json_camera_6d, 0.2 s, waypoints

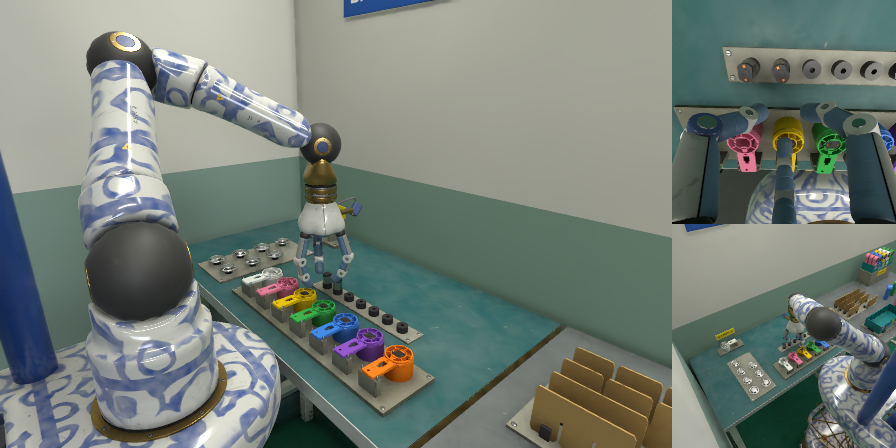R -28 97 801, 0 95 32, 19 31 -93, 41, tips 0 -27 147, 23 14 146, -27 16 152. Base. Camera 416, -1 -95 -32
{"arm": {"position": [-0.028, 0.097, 0.801], "rotation": [0.983, -0.057, 0.176, 0.185, 0.313, -0.932], "gripper": 0.041, "thumb": [0.000, -0.027, 0.147], "index": [0.023, 0.014, 0.146], "middle": [-0.027, 0.016, 0.152]}, "base": [0.000, 0.000, 0.000]}

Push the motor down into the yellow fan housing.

{"arm": {"position": [-0.004, 0.090, 0.827], "rotation": [1.000, 0.003, -0.011, -0.011, 0.332, -0.943], "gripper": 0.039, "thumb": [0.000, -0.026, 0.146], "index": [0.023, 0.014, 0.146], "middle": [-0.024, 0.014, 0.147]}, "base": [0.000, 0.000, 0.000]}
